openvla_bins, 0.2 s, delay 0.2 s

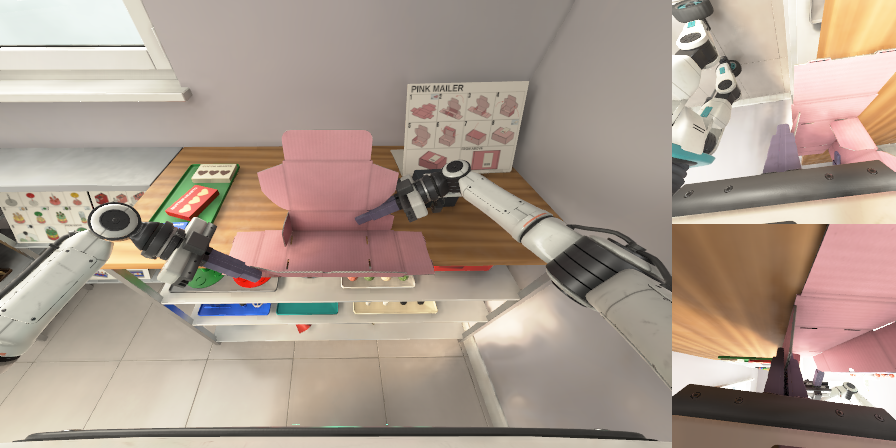R 68 -16 625, -86 38 34, 0 68 -74, 3. L -188 119 515, 71 47 53, -1 -74 67, 0. Base. Head 0 48. Camera 1356, 0 -67 -74

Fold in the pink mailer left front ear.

128 128 128 128 128 128 1 144 117 135 128 128 128 0 128 128 128 128 128
